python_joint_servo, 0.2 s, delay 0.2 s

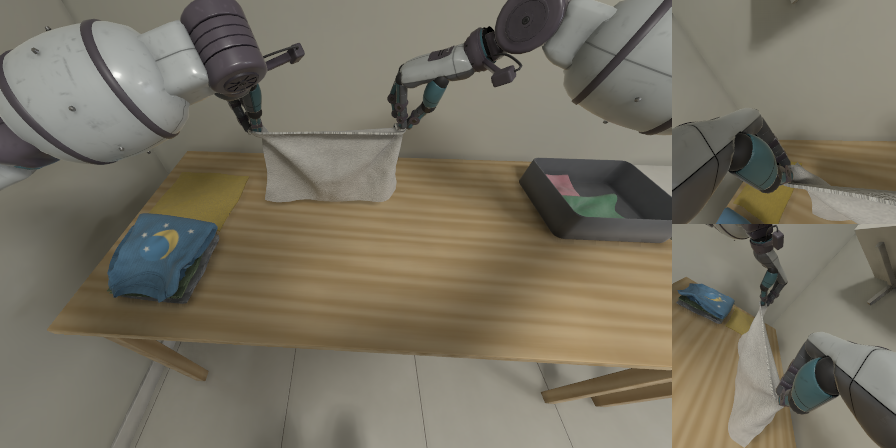R joints 115 56 -79 104 97 -51 -20, 766 -157 1118, 23 10 -97, 43 88 19, 0, tips 16 49 153, 26 59 153, 5 68 155. L joints 107 46 -71 118 37 -103 94, 765 188 1114, 27 0 -96, -80 -55 -23, 0, tips 22 -46 153, 25 -66 155, 6 -61 155. Torso joints 443. Base. Head 0 49. Camera 212 0 1395, 66 0 -75, 0 -100 0
right.servo_j([2.007, 0.981, -1.380, 1.818, 1.694, -0.891, -0.343])
right.gripper.move(0.000)
right.move_thumb(0.016, 0.049, 0.153)
right.move_index(0.026, 0.059, 0.153)
right.move_middle(0.005, 0.068, 0.155)
left.servo_j([1.859, 0.808, -1.232, 2.058, 0.643, -1.798, 1.638])
left.gripper.move(0.000)
left.move_thumb(0.022, -0.046, 0.153)
left.move_index(0.025, -0.066, 0.155)
left.move_middle(0.006, -0.061, 0.155)
torso.move(0.443)
base.move(0.000, 0.000, 0.000)
head.move(-0.001, 0.851)

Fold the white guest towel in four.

right.servo_j([1.999, 0.972, -1.375, 1.790, 1.708, -0.894, -0.373])
right.move_thumb(0.025, 0.079, 0.141)
right.move_index(0.029, 0.044, 0.147)
right.move_middle(0.007, 0.056, 0.150)
left.servo_j([1.858, 0.790, -1.234, 2.033, 0.639, -1.796, 1.634])
left.move_thumb(0.025, -0.076, 0.141)
left.move_index(0.029, -0.046, 0.146)
left.move_middle(0.007, -0.052, 0.149)
